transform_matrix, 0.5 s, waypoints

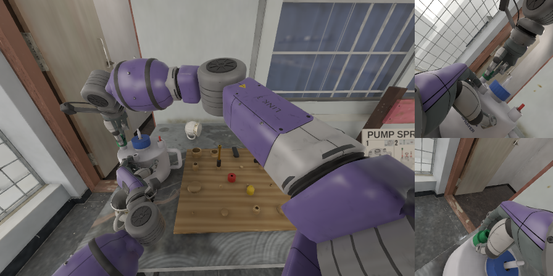R 713 -182 173, 0 0 -100, 94 -34 0, 24, tips 14 27 124, 23 66 125, 6 66 125, -10 43 56. L 595 -201 132, 61 -78 -13, -79 -58 -20, 42, tips 15 -8 125, 15 -85 126, 6 -44 74, -10 -40 66. Base. Head -48 31. Camera 182 -67 442, 58 -64 -51, -74 -67 0
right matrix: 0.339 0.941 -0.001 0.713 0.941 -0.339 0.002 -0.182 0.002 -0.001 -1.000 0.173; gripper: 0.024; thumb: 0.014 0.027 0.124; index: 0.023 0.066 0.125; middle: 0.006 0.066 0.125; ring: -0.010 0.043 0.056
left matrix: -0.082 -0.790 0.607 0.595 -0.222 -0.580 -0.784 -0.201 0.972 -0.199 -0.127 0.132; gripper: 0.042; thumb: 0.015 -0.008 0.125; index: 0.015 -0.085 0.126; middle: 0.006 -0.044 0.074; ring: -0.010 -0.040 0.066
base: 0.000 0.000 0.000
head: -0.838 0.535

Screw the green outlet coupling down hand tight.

right matrix: 0.458 0.889 -0.005 0.714 0.889 -0.458 -0.001 -0.183 -0.003 -0.004 -1.000 0.173; gripper: 0.009; thumb: 0.018 0.057 0.113; index: 0.022 0.053 0.121; middle: 0.006 0.052 0.119
left matrix: -0.071 -0.793 0.605 0.594 -0.220 -0.579 -0.785 -0.202 0.973 -0.189 -0.133 0.129; gripper: 0.039; index: 0.013 -0.080 0.125
head: -0.836 0.535
